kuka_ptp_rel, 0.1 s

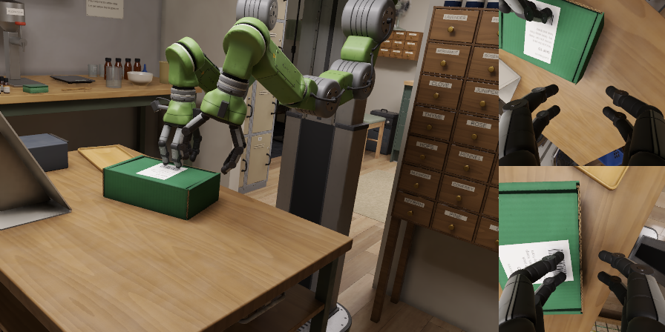R joints -20 6 53 55 61 -150 -116, 529 -37 947, 0 0 -100, -95 -30 0, 51, tips 18 -34 147, 18 33 147, -18 33 146, -18 -34 147. L joints 0 15 50 55 68 -143 9, 616 148 1009, 15 -19 -97, -59 77 -24, 70, tips 18 43 146, 18 -43 147, -18 -43 146, -18 42 146. Torso joints 748. Base. Camera 1255 778 1277, -74 -60 -30, -65 76 9

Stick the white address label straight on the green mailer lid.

R: PTP_REL {A1 0.00, A2 0.03, A3 0.73, A4 -0.53, A5 0.50, A6 -0.60, A7 0.50}
R: GRIP(51.5)
L: GRIP(70.2)
